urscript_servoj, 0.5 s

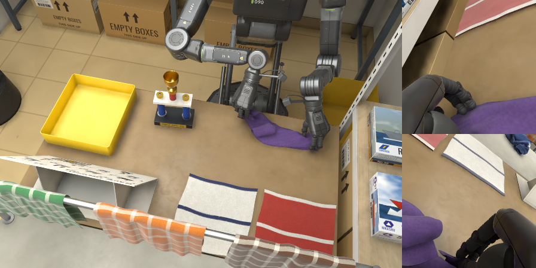R joints 67 21 -79 106 31 -101 93, 474 -43 60, 0 0 -100, 95 -30 0, 0, tips 14 38 125, 23 49 125, 5 50 125, -10 43 56, -22 42 51. L joints 28 12 -21 101 -7 -95 45, 530 206 18, 2 1 -100, -89 -46 -2, 44, tips 14 -17 124, 24 -76 125, 6 -76 125, -10 -40 66, -21 -39 59. Torso joints 296. Base. Camera 1293 -112 1173, -53 -7 -84, -14 99 1
servoj([1.1709, 0.3624, -1.3854, 1.8454, 0.5324, -1.7646, 1.6172]) # right
rq_move(255) # right
set_thumb([0.014, 0.038, 0.125]) # right
set_index([0.023, 0.049, 0.125]) # right
set_middle([0.005, 0.050, 0.125]) # right
set_ring([-0.010, 0.043, 0.056]) # right
set_little([-0.022, 0.042, 0.051]) # right
servoj([0.4956, 0.2082, -0.3689, 1.7619, -0.1288, -1.6522, 0.7780]) # left
rq_move(138) # left
set_thumb([0.014, -0.017, 0.124]) # left
set_index([0.024, -0.076, 0.125]) # left
set_middle([0.006, -0.076, 0.125]) # left
set_ring([-0.010, -0.040, 0.066]) # left
set_little([-0.021, -0.039, 0.059]) # left
set_torso([0.296])
set_base([0.000, 0.000, 0.0000])

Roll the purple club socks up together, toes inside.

servoj([1.1810, 0.3968, -1.4041, 1.8400, 0.5397, -1.6259, 1.4807]) # right
set_thumb([0.019, 0.072, 0.108]) # right
set_index([0.018, 0.033, 0.118]) # right
set_middle([0.005, 0.036, 0.116]) # right
set_ring([-0.010, 0.044, 0.055]) # right
set_little([-0.021, 0.041, 0.051]) # right
servoj([0.5385, 0.2158, -0.4157, 1.7090, -0.1629, -1.7039, 0.9084]) # left
rq_move(142) # left
set_thumb([0.015, -0.019, 0.124]) # left
set_middle([0.006, -0.077, 0.125]) # left
set_little([-0.022, -0.040, 0.059]) # left
set_base([0.000, 0.000, 0.0002])
